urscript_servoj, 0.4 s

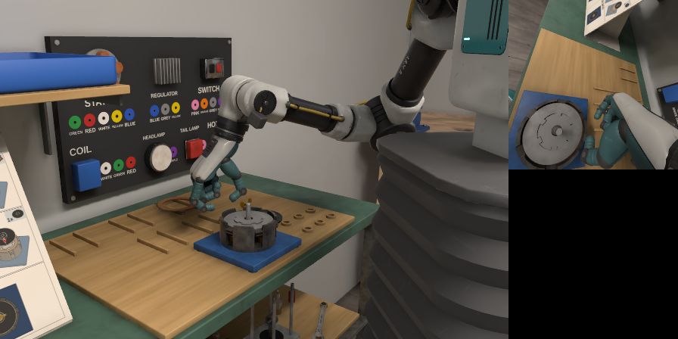R joints -7 41 121 41 -85 4, 354 -346 82, -27 -7 -96, 92 27 -28, 19, tips 17 23 107, 17 70 108, 7 44 74, -10 40 66, -21 38 59. Torso joints 437. Base. Camera 397 515 405, -12 -95 -27, -99 12 1
servoj([-0.1288, 0.7112, 2.1110, 0.7130, -1.4880, 0.0716])
rq_move(204)
set_thumb([0.017, 0.023, 0.107])
set_index([0.017, 0.070, 0.108])
set_middle([0.007, 0.044, 0.074])
set_ring([-0.010, 0.040, 0.066])
set_little([-0.021, 0.038, 0.059])
set_torso([0.437])
set_base([0.000, 0.000, 0.0000])

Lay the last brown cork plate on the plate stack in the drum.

servoj([-0.0096, 0.8295, 1.7771, 1.0169, -1.2338, -0.3661])
rq_move(205)
set_little([-0.021, 0.039, 0.059])
set_base([0.000, 0.000, 0.0001])
